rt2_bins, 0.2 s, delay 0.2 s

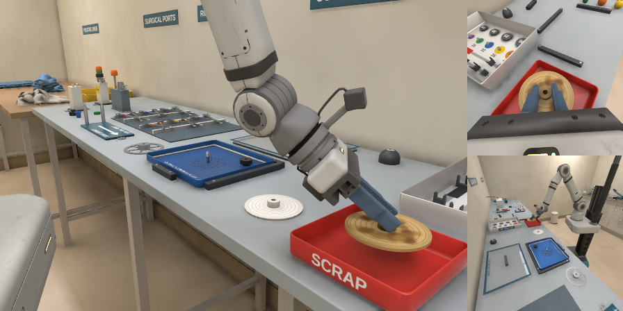R 620 -33 71, 63 -42 -65, -55 -84 0, 23. Camera 294 -400 294, 28 92 -29, 96 -29 -1

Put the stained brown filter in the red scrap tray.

0 128 128 115 128 128 128 216
